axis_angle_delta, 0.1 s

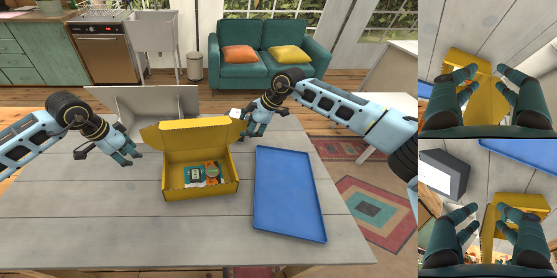R 591 -180 956, 23 31 -92, -97 3 -23, 30, tips 19 -23 131, 19 23 131, -19 23 131, -19 -23 131. L 513 207 951, 23 -26 -94, 85 52 6, 30, tips 19 23 131, 19 -23 131, -19 -23 131, -19 23 131. Base. Head -6 46. Camera 121 5 1394, 70 -8 -71, -10 -99 1

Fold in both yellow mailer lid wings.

right position: 0.0 2.1 0.7; rotation: -0.28 -0.96 -0.09 0.3; gripper: 3.0; thumb: 0.0 0.0 0.0; index: 0.0 0.0 0.0; middle: 0.0 0.0 0.0; ring: 0.0 0.0 0.0
left position: 4.0 1.8 0.4; rotation: 0.17 -0.30 -0.94 21.3; thumb: 0.0 0.1 0.0; index: 0.0 0.0 0.0; middle: 0.0 0.0 0.0; ring: 0.0 0.1 0.0
base: 0.0 0.0 0.0
